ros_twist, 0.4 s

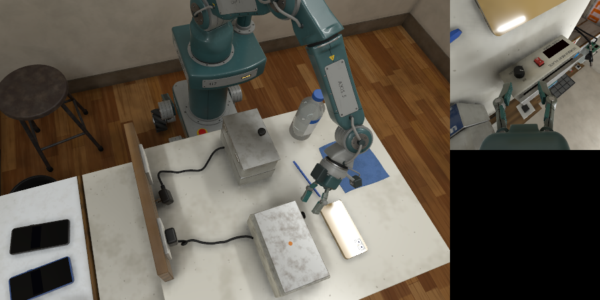R 667 63 75, 46 -57 -68, 83 0 56, 42. Base. Camera 820 -277 838, -43 21 -88, 32 94 7

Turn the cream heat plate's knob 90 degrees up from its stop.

twist: {linear: {x: 0.013, y: 0.039, z: 0.184}, angular: {x: 0.01, y: 0.65, z: 0.00}}
gripper: {position: 0.042}
cmd_vel: {linear: {x: 0.000, y: 0.000}, angular: {z: 0.000}}
